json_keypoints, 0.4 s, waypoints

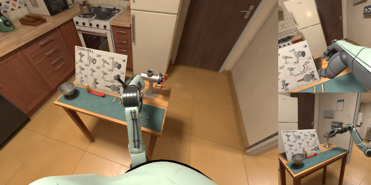R 529 382 206, 23 73 -64, 96 -28 3, 44, tips 20 23 149, 30 86 150, 8 86 150, -14 49 79. Base. Head 31 49. Camera 96 41 739, 56 34 -75, 52 -85 0
{"arm": {"points": [501.3, 294.4, 283.0, 498.7, 391.2, 205.1, 560.2, 373.0, 206.9], "thumb": [19.6, 22.7, 148.7], "index": [30.3, 85.9, 149.8], "middle": [8.0, 86.2, 149.8], "ring": [-13.7, 48.6, 79.4]}, "base": [0.0, 0.0, 0.000], "head": [0.549, 0.851]}

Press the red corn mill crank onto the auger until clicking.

{"arm": {"points": [466.4, 385.0, 247.7, 463.9, 467.5, 155.2, 523.1, 449.6, 158.4], "thumb": [19.6, 25.7, 148.7], "index": [30.5, 86.9, 149.5], "middle": [8.0, 86.9, 149.5], "ring": [-12.7, 48.5, 79.6]}, "head": [0.547, 0.852]}
